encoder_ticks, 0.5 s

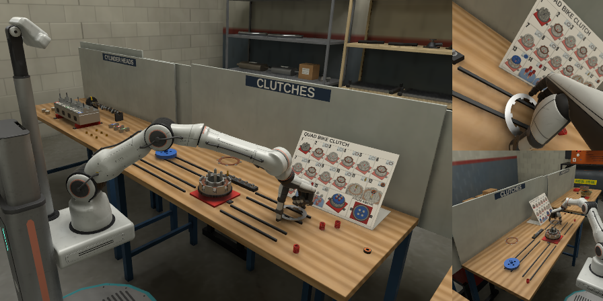R joints 47 49 57 18 58 -76, 675 -493 18, 0 0 -100, 100 -5 0, 87, tips 21 -7 176, 22 140 178, 9 62 105, -14 57 93, -30 56 84. Torso joints 389. Base. Camera -361 -1243 755, 62 69 -36, 75 -66 2
2579,2608,2702,2253,2710,1183,87,21,-7,176,22,140,178,9,62,105,-14,57,93,-30,56,84,389,0,0,2048

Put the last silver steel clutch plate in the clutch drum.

2579,2609,2705,2257,2707,1181,63,21,7,177,22,128,178,9,62,103,-14,57,92,-30,56,83,389,0,0,2048
